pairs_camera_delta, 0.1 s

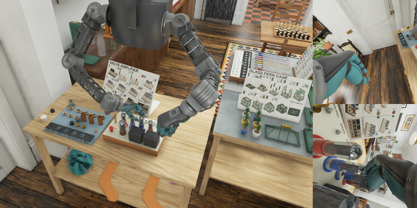R -96 89 1409, 68 73 4, 52 -52 68, 22, tips 14 29 124, 23 66 125, 6 66 125, -10 44 56. L 37 114 883, -8 77 63, 98 -5 19, 4, tips 15 -33 124, 16 -61 125, 7 -43 74, -10 -40 66. Base. Camera 1936, 3 -77 -63

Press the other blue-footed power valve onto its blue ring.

R: position x=-2 y=+3 z=+2 rotation rx=+0.3 ry=+0.0 rz=+0.1 grip=-15 thumb thumb_x=+5 thumb_y=+39 thumb_z=-19 index index_x=-2 index_y=-21 index_z=-8 middle middle_x=+0 middle_y=-20 middle_z=-9 ring ring_x=+0 ring_y=+0 ring_z=+0 | L: position x=+0 y=+0 z=+0 grip=+1 thumb thumb_x=+0 thumb_y=+0 thumb_z=+0 index index_x=-1 index_y=+1 index_z=+0 middle middle_x=+0 middle_y=+0 middle_z=+0 ring ring_x=+0 ring_y=+0 ring_z=+0 | base forward=+0 left=+0 turn_left=+0.0
